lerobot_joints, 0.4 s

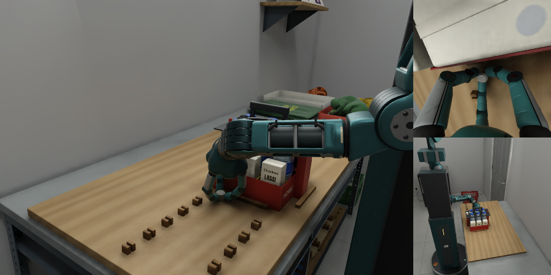R joints 70 5 78 -60 -63 -97, 88 -404 45, -23 -25 -94, 64 69 -34, 17, tips 0 -15 152, 14 8 152, -16 9 152. Torso joints 831. Base. Camera 689 -18 434, -76 -56 -32, -60 80 3
{"j1.pos": 70.3, "j2.pos": 4.6, "j3.pos": 77.6, "j4.pos": -60.0, "j5.pos": -62.7, "j6.pos": -97.0, "grip.pos": 11, "thumb_x.pos": 0.0, "thumb_y.pos": -15.3, "thumb_z.pos": 151.7, "index_x.pos": 14.2, "index_y.pos": 8.2, "index_z.pos": 152.1, "middle_x.pos": -15.9, "middle_y.pos": 9.2, "middle_z.pos": 151.9, "t1.pos": 830.6, "forward.pos": 0.0, "left.pos": 0.0, "turn_left.pos": 0.0}

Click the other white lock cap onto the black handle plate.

{"j1.pos": 70.3, "j2.pos": 4.3, "j3.pos": 79.9, "j4.pos": -59.1, "j5.pos": -63.7, "j6.pos": -98.9, "grip.pos": 17, "thumb_x.pos": 0.0, "thumb_y.pos": 14.1, "thumb_z.pos": 131.3, "index_x.pos": -22.0, "index_y.pos": -12.5, "index_z.pos": 120.2, "middle_x.pos": 20.7, "middle_y.pos": -11.6, "middle_z.pos": 120.1, "t1.pos": 830.6, "forward.pos": 0.1, "left.pos": 0.0, "turn_left.pos": 0.0}
